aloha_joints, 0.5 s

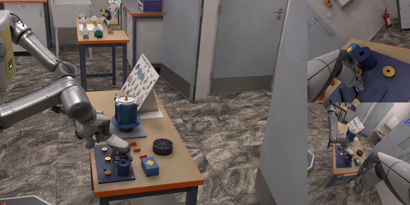R joints -7 73 23 107 102 -81 -41, 462 -562 307, 0 0 -100, 63 78 0, 8, tips 17 33 122, 18 68 123, 7 47 80, -11 44 71. L joints 60 -15 -96 46 21 -51 86, 587 -290 13, 5 -2 -100, -94 34 -5, 7, tips 17 -35 122, 18 -69 123, 7 -47 73, -11 -44 64. Torso joints 851. Base. Camera 413 -1610 963, 21 88 -43, 98 -22 4
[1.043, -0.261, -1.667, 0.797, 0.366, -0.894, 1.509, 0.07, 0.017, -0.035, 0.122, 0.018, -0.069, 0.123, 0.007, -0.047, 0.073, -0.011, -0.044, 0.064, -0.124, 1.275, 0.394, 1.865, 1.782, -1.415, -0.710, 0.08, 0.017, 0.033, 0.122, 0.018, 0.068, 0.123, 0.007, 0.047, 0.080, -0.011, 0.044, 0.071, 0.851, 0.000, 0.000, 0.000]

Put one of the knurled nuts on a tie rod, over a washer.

[1.113, -0.127, -1.648, 1.059, 0.393, -0.994, 1.516, 0.00, 0.017, -0.043, 0.120, 0.020, -0.061, 0.120, 0.007, -0.048, 0.068, -0.011, -0.046, 0.060, -0.124, 1.277, 0.396, 1.866, 1.783, -1.416, -0.707, 0.08, 0.017, 0.033, 0.122, 0.018, 0.068, 0.123, 0.007, 0.047, 0.079, -0.011, 0.044, 0.071, 0.850, 0.000, 0.000, 0.000]
